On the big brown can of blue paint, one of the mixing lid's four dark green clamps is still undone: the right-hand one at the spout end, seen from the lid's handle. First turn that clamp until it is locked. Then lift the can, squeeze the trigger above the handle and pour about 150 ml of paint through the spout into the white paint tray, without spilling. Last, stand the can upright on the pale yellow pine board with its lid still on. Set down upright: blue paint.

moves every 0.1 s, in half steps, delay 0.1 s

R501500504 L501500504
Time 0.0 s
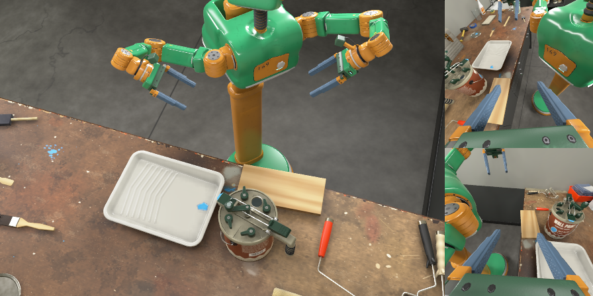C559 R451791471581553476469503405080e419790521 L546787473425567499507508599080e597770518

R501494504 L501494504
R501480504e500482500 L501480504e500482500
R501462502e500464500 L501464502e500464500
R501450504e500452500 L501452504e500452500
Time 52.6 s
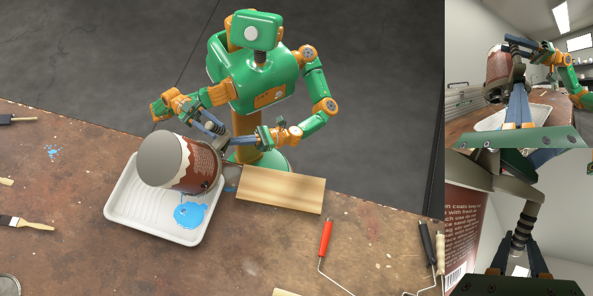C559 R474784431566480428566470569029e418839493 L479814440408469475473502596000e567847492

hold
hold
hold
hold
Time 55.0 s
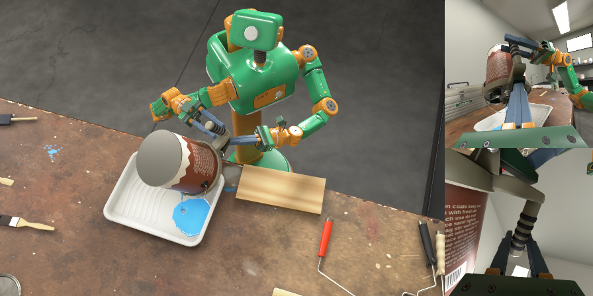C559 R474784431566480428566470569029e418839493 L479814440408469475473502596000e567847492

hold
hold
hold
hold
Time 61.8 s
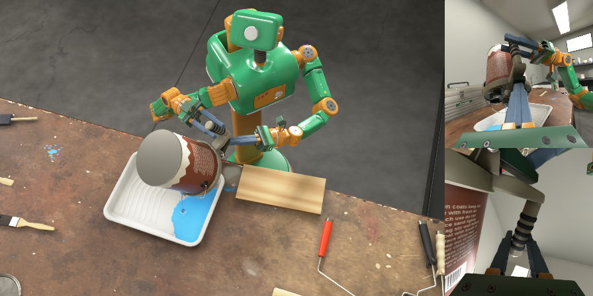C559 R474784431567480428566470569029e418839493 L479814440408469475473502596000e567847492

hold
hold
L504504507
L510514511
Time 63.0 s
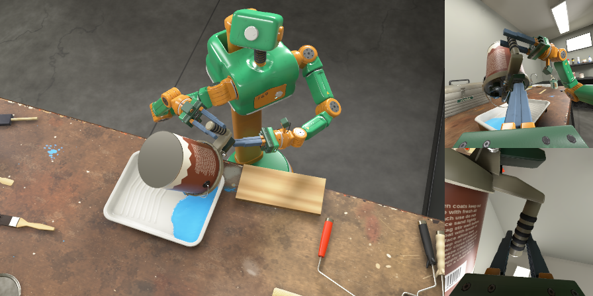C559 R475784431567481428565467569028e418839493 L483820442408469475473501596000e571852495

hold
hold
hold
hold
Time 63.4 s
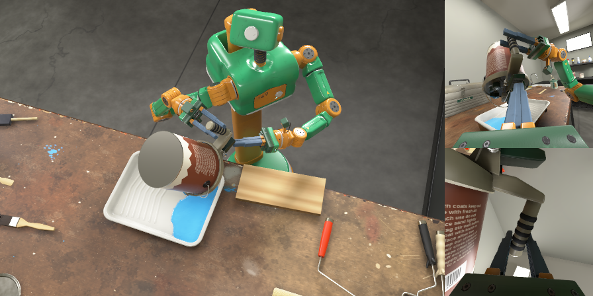C559 R475784431567481428565467569028e418839493 L483820442408469475473502596000e571852495

R501490502496500506500 L513500506499498498500
R497486497499500503500 L525502507501498497500
R491482490502500499500 L544506507503496495500
R484476484505500496500 L559508508506494494500
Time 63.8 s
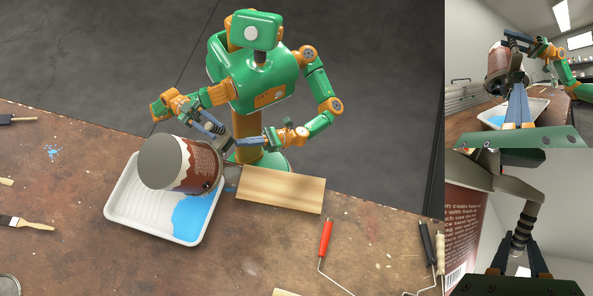C559 R474783430567481428564464568028e418838492 L486821442408470474472501596000e573852496

R478470478510500491500 L575512510508490491500
R472466473513500487500 L590516511509490489500
R469462468516502484500 L599516514508488487500
R466458465518502484500 L605516519510488486500
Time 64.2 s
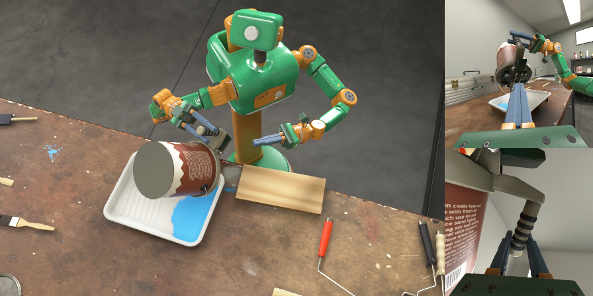C559 R468779424566483427558449564028e418834488 L503824443408479466465498594000e586849502

R466462465517502482500 L603514526512486484500
R464464466517502480500 L605512531513484483500
R462470468517502480500 L603508540513484483500e555448585
R464476472517504480500 L603506545515484481500e543448589
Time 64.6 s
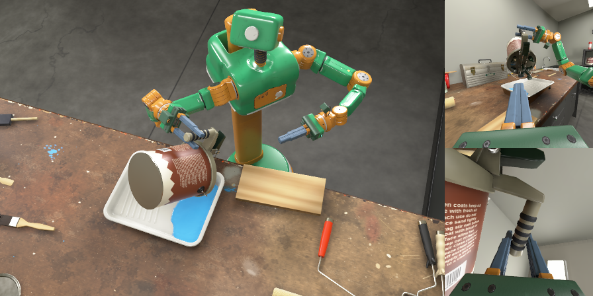C559 R460772416563485424548431554028e421828481 L524827447411493454455494589000e601842517

R463484476516504478500 L602504549515482481500e532452593
R462490479515506476500 L603506551517482480500e519462591
R462500481515506476500 L601504553517482480500
R463504483517508474500 L603506553517482480500
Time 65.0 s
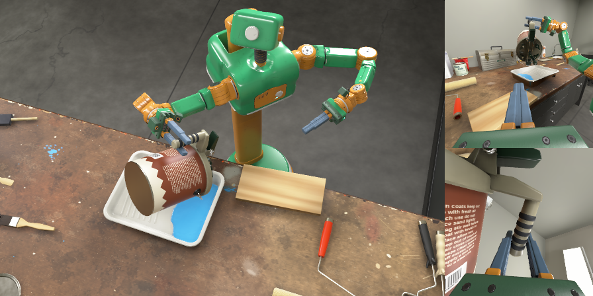C559 R450771409558484420533415541027e423825478 L548828458419513442441492580000e608831542

R462506485517508474500 L603506553517482480500
R463504484515508476500 L603506553517482480500
R465506484515506476500 L606506554517482480500
R465506484517506475500 L608506553516482478500
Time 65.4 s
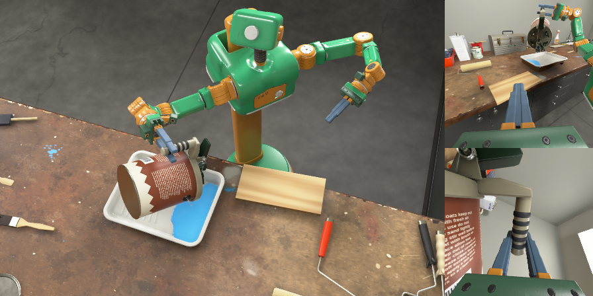C559 R442773404551483416516406529024e423826479 L569829468431531435430492571000e607829556

R466506486517506475500 L608506553516482478500
R468504487515506476500 L606504554517482480500
R480502492513504477500 L601504553517482480500
R499506498515502481500 L596506549515482482500
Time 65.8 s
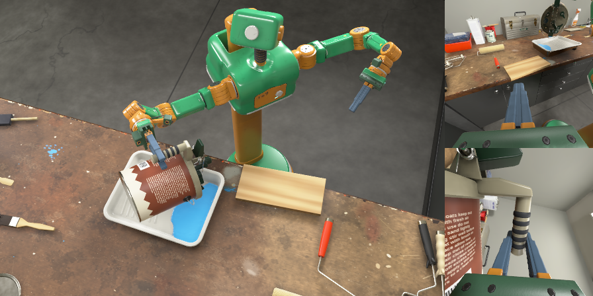C559 R435775401546484412500402518024e423825478 L588830477443545431421495562000e606829560

R524504509514498485500 L581504543513486483500
R546502519510494486500 L567504537510488486500
R569500530508490491500 L551502528508490491500
R588500539507486496500 L536502520506494494500
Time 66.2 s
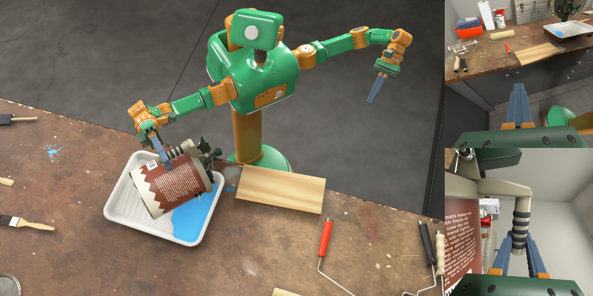C559 R442777402546487412486401508024e422828481 L604831485456557431415499553000e606828559

R600500543506482498500 L519502513
R607500543506482498500
R610500547504480499500
R608502547506480500500
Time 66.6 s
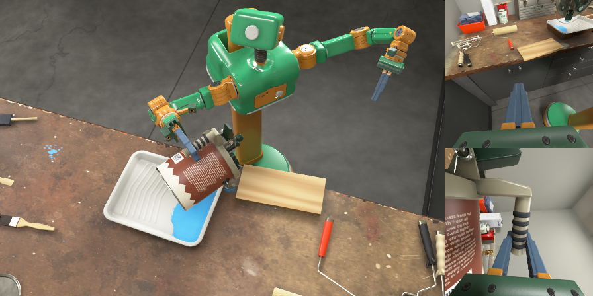C559 R463778410555489417483401502024e421829482 L606831486458559431415500552000e606827558

R608500547504482501500
R606500548504482499500
R608500547504480499500
R606502548506480500500
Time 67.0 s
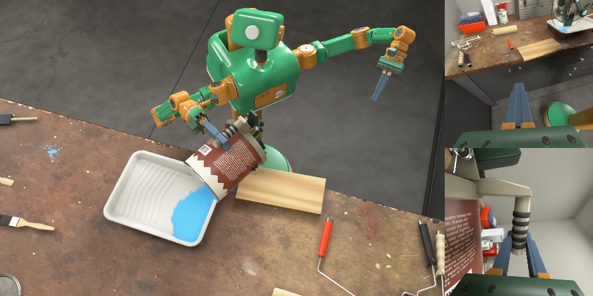C559 R482779417563489423481402498024e422827480 L606831486458559431415500552000e606827558

R606500548506482500500e525474467
R606500548506482498500
R606498548506482498500
R605502546506482500500
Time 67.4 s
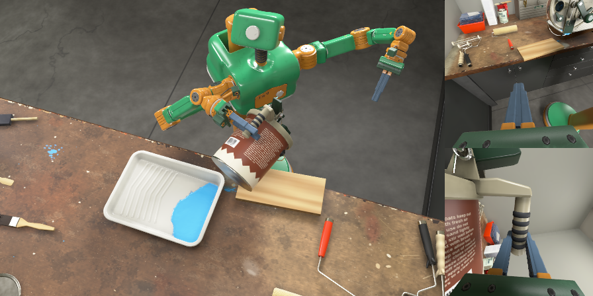C559 R504780425571490430479402492024e427823474 L606831486458559431415500552000e606828558

R603502546506482500500
R601502545506482498500
R599502546508482498500
R591502542506484500500e560466470
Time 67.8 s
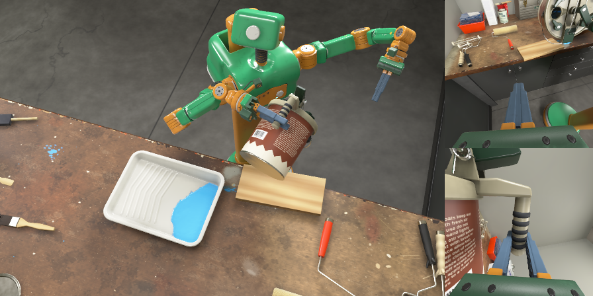C559 R526781433578491438478403486024e437816465 L607831486458559431415500552000e606828558

R577500536504486501500e554470478
R558498530504490499500
R538498521504492501500
R524498515504494501500
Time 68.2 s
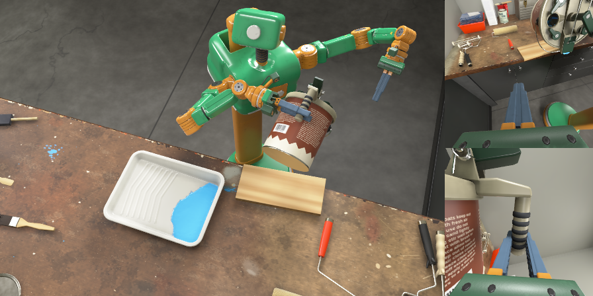C559 R542782439583491445478404482024e448810460 L607831486458559431415500552000e606827558

R509496508
hold
hold
R494494502503500497500
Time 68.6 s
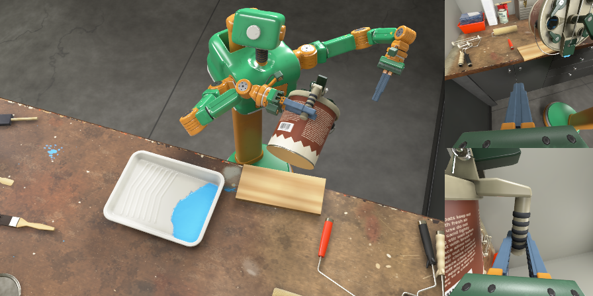C559 R545782440584493447480404481024e451809459 L607831486458559431415500552000e606827558

hold
R497496503506500498500
hold
hold
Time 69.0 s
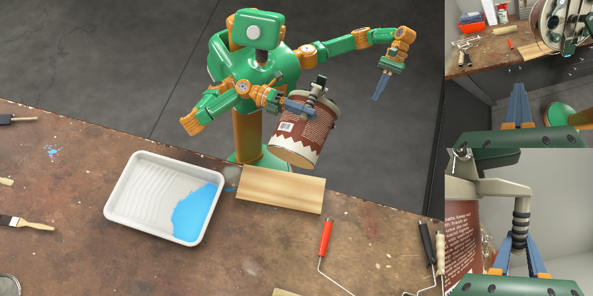C559 R545782440584493447479404480024e451809459 L607831486458559431415499552000e606827558

R497496503503500497500
hold
L494498500
L491498499
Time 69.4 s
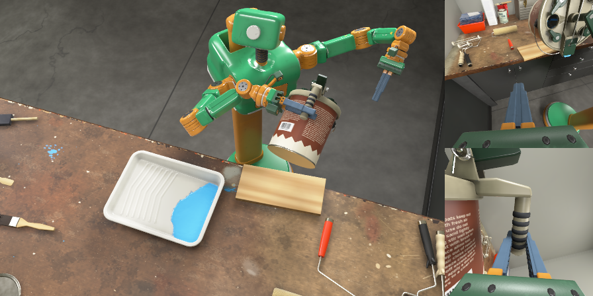C559 R545782440584491447477405480024e451810459 L607831486458559431415499552000e606827558

L491498499
hold
R496496501504500499500
hold
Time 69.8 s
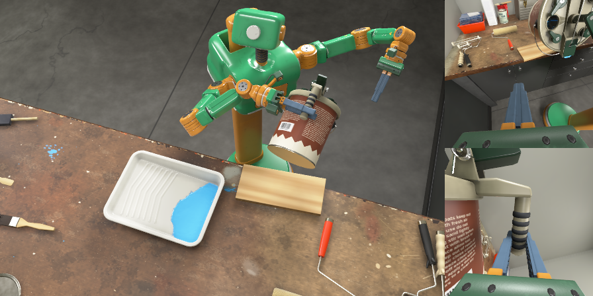C559 R545782440584492447478405479024e451809459 L606831485458559431415499552000e606827558

hold
R496498501506500498500
R495502497
R495508491507500496500
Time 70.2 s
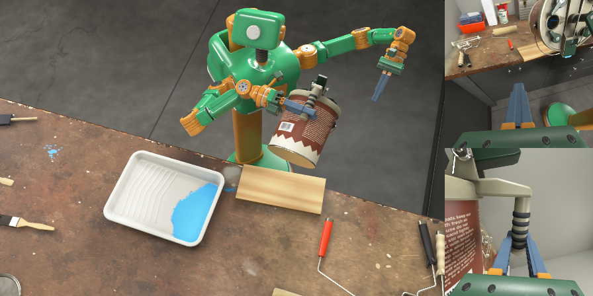C559 R545782439584492446477405478024e451810458 L606831485458559431415499552000e606827558

R497518484509500495500
R498528480515500493500
R498534473516500491500
R497538472516498491500
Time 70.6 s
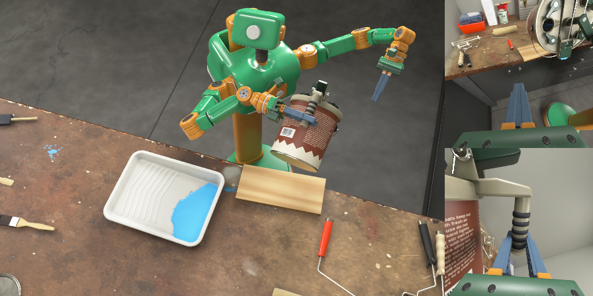C559 R545787435584490446472408473024e451813457 L606831485458559431415499552000e606827558

R497538472517498493500
R495538472518498492500
R497538472518500490500
R495538470518500490500e495526497
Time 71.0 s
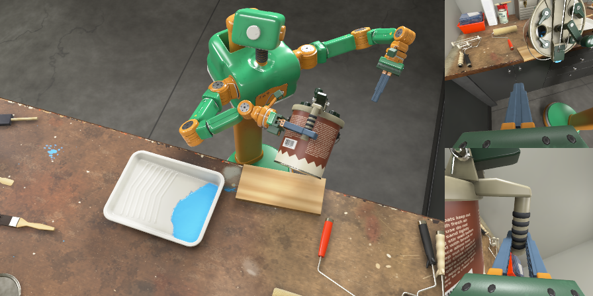C559 R545795429584490446467413465024e449821456 L606831485458559431415499552000e606827558

R491536467520500491500e492520501
R486532463524502490500e490520501
R478528457526506489500e492522501
R471526455528510489500e492516502
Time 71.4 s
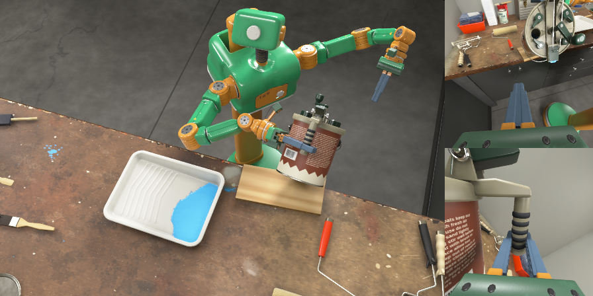C559 R544803421583491444461420455024e447826456 L606831485458559431415499552000e606828558

R466524452529512486500e487514504
R463524451531512486500e487514504
R461532450532512488500e485514507
R461538450534512487500e485514507
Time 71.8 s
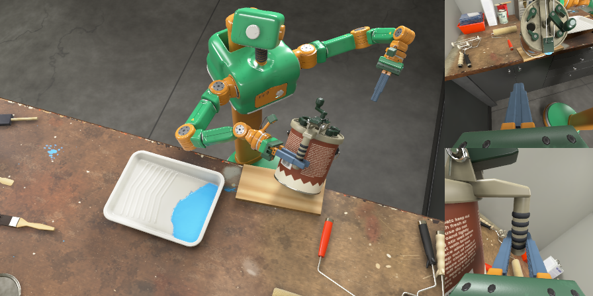C559 R537808410578494437451432445024e444830457 L606831486458559431415500552000e606827558

R464542453532512488500e486512509
R465544457532512488500e485510507
R464546461530512488500e484512509
R464548466527510487500e485516511
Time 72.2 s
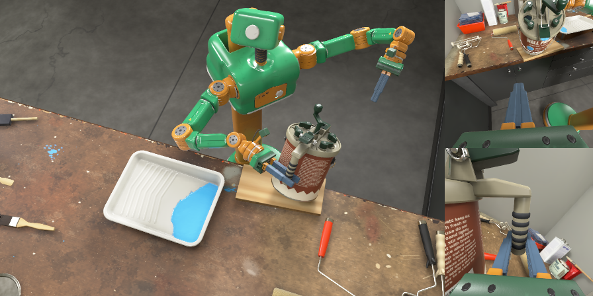C559 R528815400572500431440450437024e441832459 L606831485458559431415500552000e606827558

R462550468527510487500e483518512
R461550471525510486500e487514511
R464550474525508486500e487510511
R466550479523508486500e489510510
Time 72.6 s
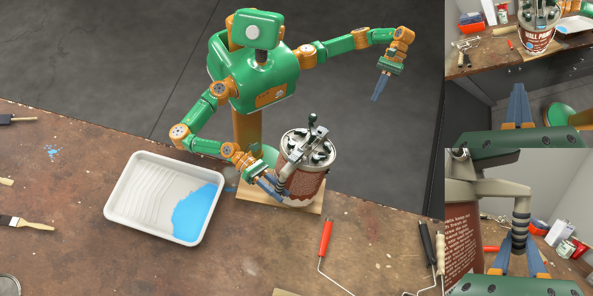C559 R519826392568505427430472434024e437835462 L606831485458559431415500552000e606827558

R467548483522508489500e490514509
R470546486520508489500e490514509
R474546490520506489500e490510509
R474542492518506490500e490508509
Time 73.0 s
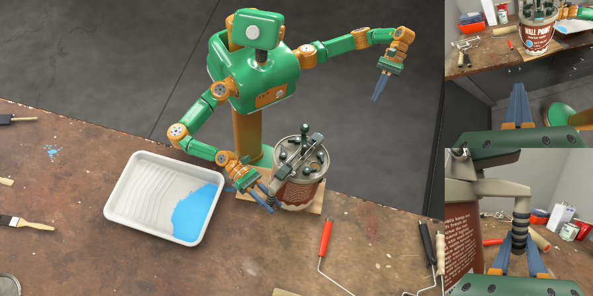C559 R514834388565508424425487435024e435838463 L606831485458559431415500552000e606827558

R477536493516506491500e496510506
R482530495511506494500e499508503
R487520498508504498500e499506503
R491512499506504498500e502504499
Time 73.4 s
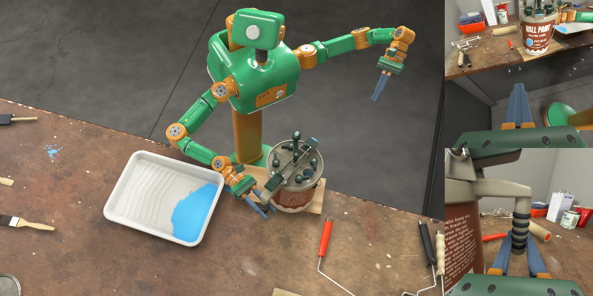C559 R510841386563511423423499436024e434840465 L606831486458559431415500552000e606828558

Re500500500
hold
hold
hold
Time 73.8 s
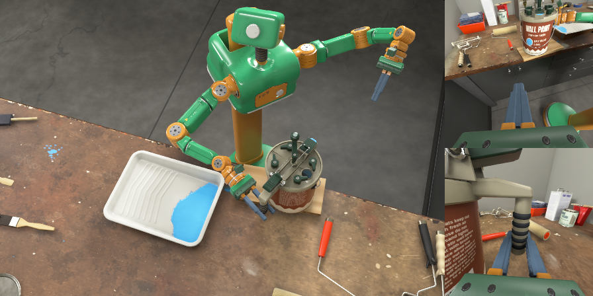C559 R509841386562511422422499437024e434840465 L606831486458559431415500552000e606827558

R498506501
R498506501498498501515
hold
hold
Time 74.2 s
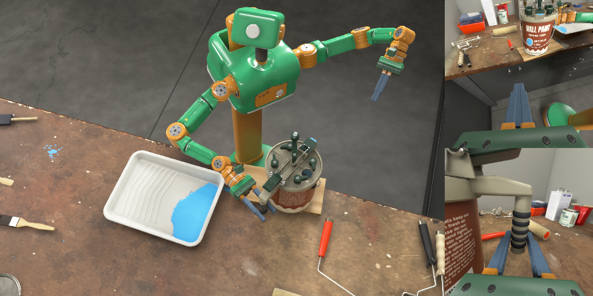C559 R509842386562511423422498437039e433840465 L606831486458559431415500552000e606827558

hold
R499500504502500499505
hold
R499500503
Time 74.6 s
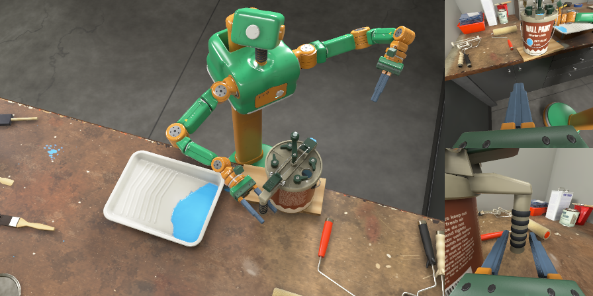C559 R509842386563511423422499437044e433840465 L606831486458559431415500552000e606827558

R496496506
R489492512
R478484524
R469478535
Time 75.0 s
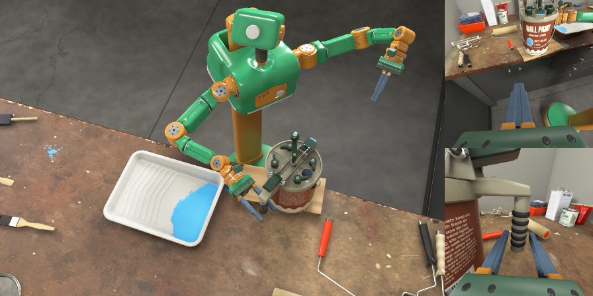C559 R508841388563512423422499437044e432839466 L606831485458559431415500552000e606827558

R464472543
R463470548
R463470548
R464470545499500498500
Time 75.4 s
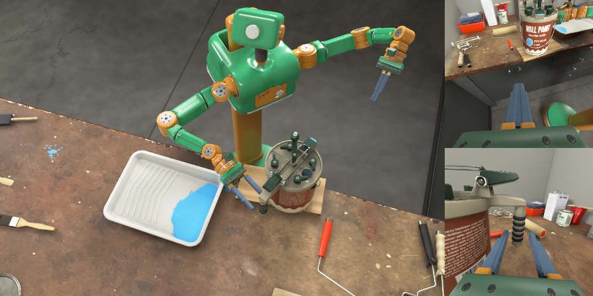C559 R501836397562512423422499437044e426834474 L606831486457559431415500552000e606827558

R469476535
R479484526
R489492512
R497496505
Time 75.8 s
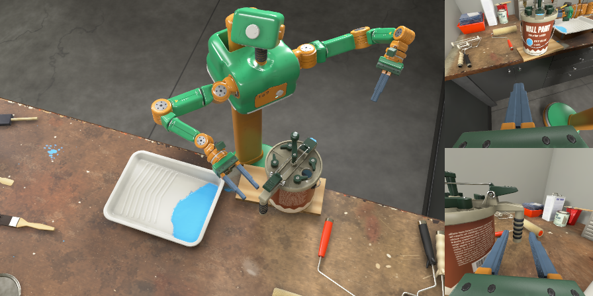C559 R495832403562511423422500437044e421827483 L606831486458559431415500552000e606827558

hold
hold
hold
hold
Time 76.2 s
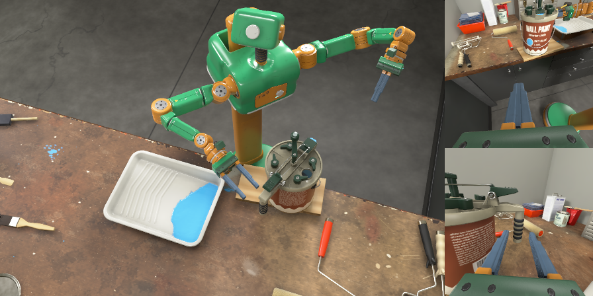C559 R495831403562511423422500437044e421827483 L606831485458559431415500552000e606827558

R494500502
R494500500
hold
hold
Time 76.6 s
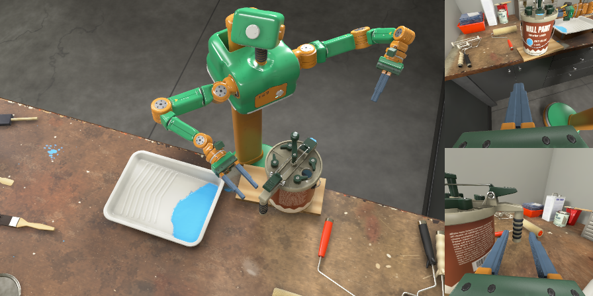C559 R495831403562511423422500437044e420827484 L606831486458559431415500552000e606827558

hold
hold
hold
hold
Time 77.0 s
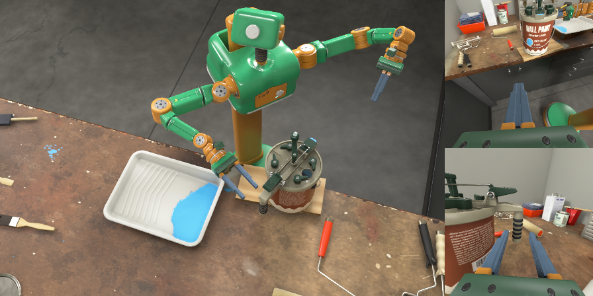C559 R495831403562511423422500437044e420827484 L606831486458559431415500552000e606827558

hold
hold
hold
hold
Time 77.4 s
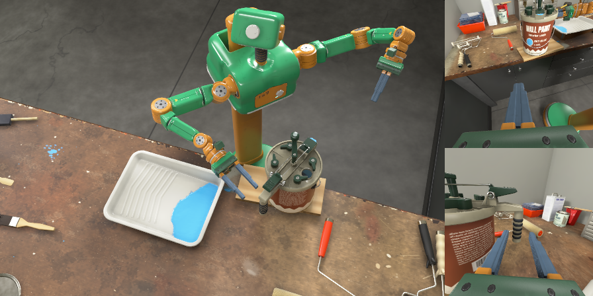C559 R495831403562511423422500437044e420827484 L606831486458559431415500552000e606827558

hold
hold
hold
hold
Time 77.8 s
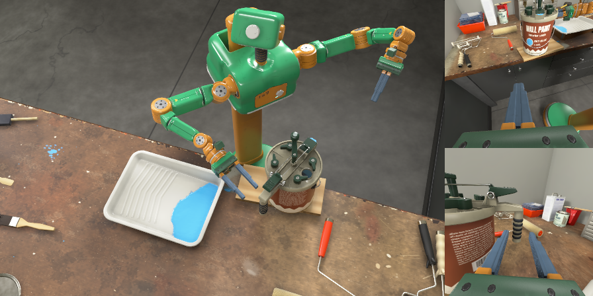C559 R495831403562511423422500437044e420827484 L606831486458559431415500552000e606827558

hold
hold
hold
hold
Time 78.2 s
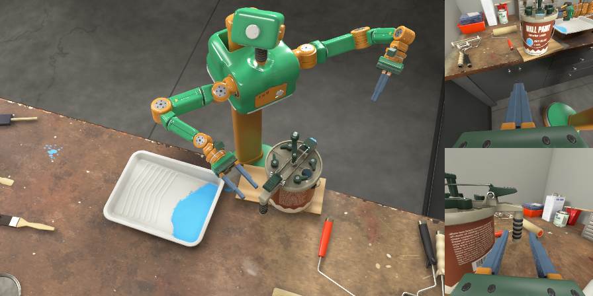C559 R495831403562511423422500437044e420827484 L606831486458559431415500552000e606827558

done
